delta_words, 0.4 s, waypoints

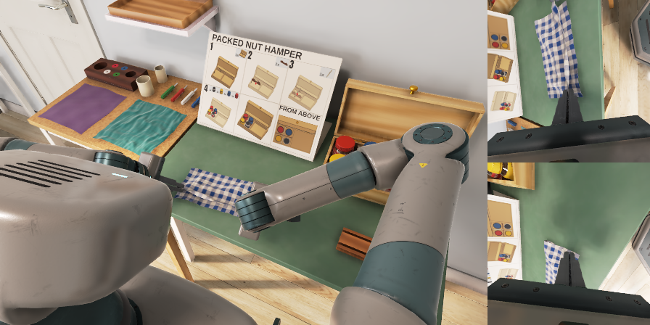R -7 752 488, -1 84 55, -31 52 -80, 1. L -237 752 577, 38 83 40, -31 52 -79, 2. Base. Camera 1569, -4 75 66, 100 5 0

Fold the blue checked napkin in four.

R left 3 down 9 near 8 tipaway 2 close 1 L left 3 down 10 near 6 tipaway 1 close 2 B500500500
